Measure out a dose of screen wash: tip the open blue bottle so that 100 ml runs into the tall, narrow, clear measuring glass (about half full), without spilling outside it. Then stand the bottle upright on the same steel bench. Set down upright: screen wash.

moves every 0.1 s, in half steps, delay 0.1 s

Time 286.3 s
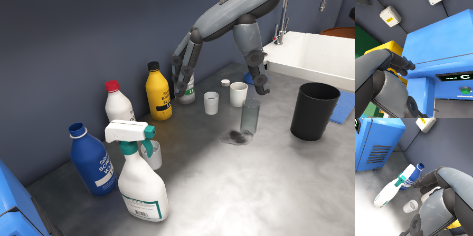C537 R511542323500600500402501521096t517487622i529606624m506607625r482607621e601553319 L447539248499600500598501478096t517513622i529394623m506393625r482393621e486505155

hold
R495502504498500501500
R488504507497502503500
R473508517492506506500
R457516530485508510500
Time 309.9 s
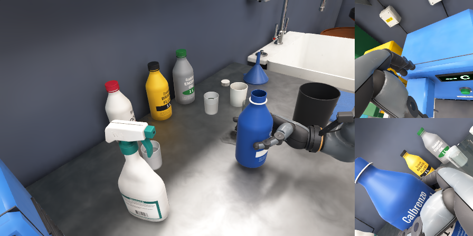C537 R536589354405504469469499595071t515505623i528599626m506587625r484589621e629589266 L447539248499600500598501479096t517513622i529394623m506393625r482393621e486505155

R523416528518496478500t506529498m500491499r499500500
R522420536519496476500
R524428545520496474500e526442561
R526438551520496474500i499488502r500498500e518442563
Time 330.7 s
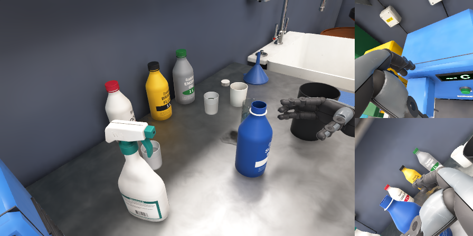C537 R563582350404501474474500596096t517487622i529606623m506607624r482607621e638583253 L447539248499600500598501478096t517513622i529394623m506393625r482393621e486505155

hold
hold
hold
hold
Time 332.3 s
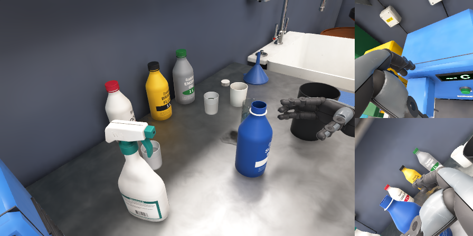C537 R563582350404501474474500596096t517487622i529606623m506607624r482607621e638583253 L447539248499600500598501478096t517513622i529394623m506393625r482393621e486505155

hold
hold
hold
hold
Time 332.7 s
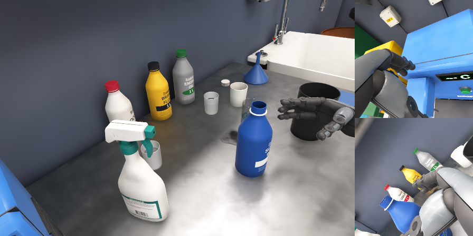C537 R563582350404501474474500596096t517487622i529606623m506607624r482607621e638583253 L447539248499600500598501478096t517513622i529394623m506393625r482393621e486505155

hold
hold
hold
hold
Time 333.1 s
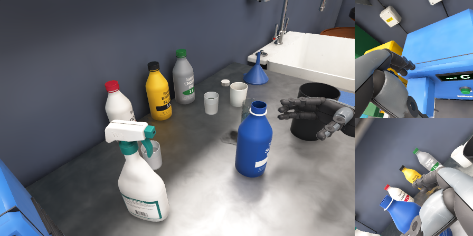C537 R563582350404501474474500596096t517487622i529606623m506607624r482607621e638583253 L447539248499600500598501478096t517513622i529394623m506393625r482393621e486505155

hold
hold
hold
hold
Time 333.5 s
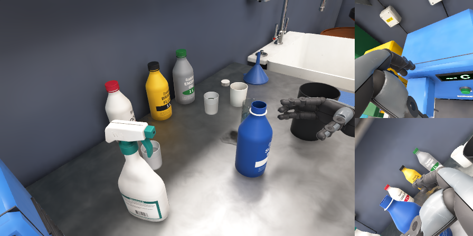C537 R563582350404501474474500596096t517487622i529606623m506607624r482607621e638583253 L447539248499600500598501478096t517513622i529394623m506393625r482393621e486505155

hold
hold
hold
hold
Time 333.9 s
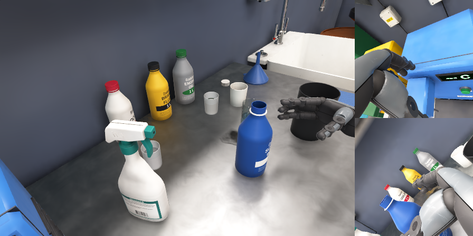C537 R563582350404501474474500596096t517487622i529606623m506607624r482607621e638583253 L447539248499600500598501478096t517513622i529394623m506393625r482393621e486505155

hold
hold
hold
hold
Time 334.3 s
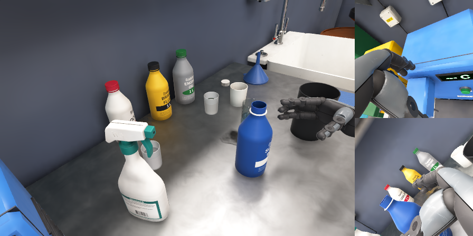C537 R563582350404501474474500596096t517487622i529606623m506607624r482607621e638583253 L447539248499600500598501478096t517513622i529394623m506393625r482393621e486505155

hold
hold
hold
hold
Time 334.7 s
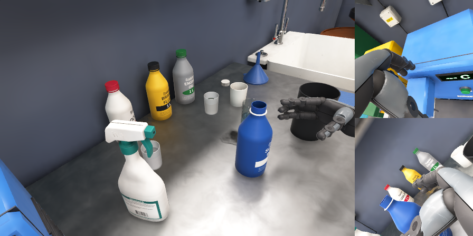C537 R563582350404501474474500596096t517487622i529606623m506607624r482607621e638583253 L447539248499600500598501478096t517513622i529394623m506393625r482393621e486505155

hold
hold
hold
hold
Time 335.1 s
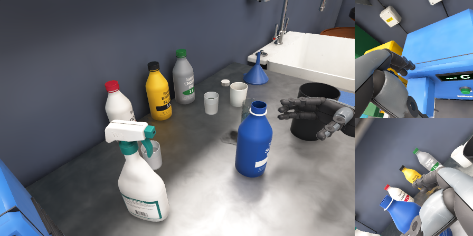C537 R563582350404501474474500596096t517487622i529606623m506607624r482607621e638583253 L447539248499600500598501478096t517513622i529394623m506393625r482393621e486505155

hold
hold
hold
hold
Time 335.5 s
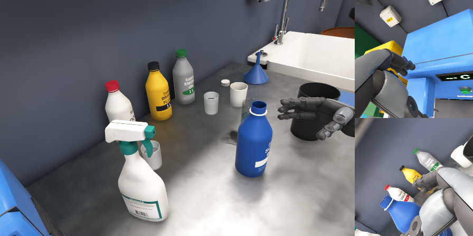C537 R563582350404501474474500596096t517487622i529606623m506607624r482607621e638583253 L447539248499600500598501478096t517513622i529394623m506393625r482393621e486505155

hold
hold
hold
hold
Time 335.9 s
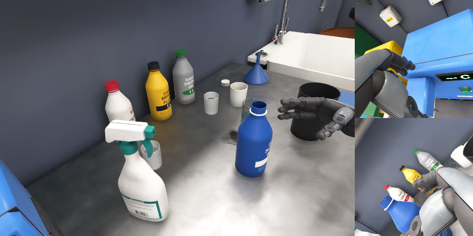C537 R563582350404501474474500596096t517487622i529606623m506607624r482607621e638583253 L447539248499600500598501478096t517513622i529394623m506393625r482393621e486505155

hold
hold
hold
hold
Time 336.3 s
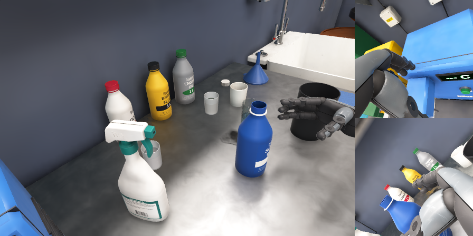C537 R563582350404501474474500596096t517487622i529606623m506607624r482607621e638583253 L447539248499600500598501478096t517513622i529394623m506393625r482393621e486505155

done
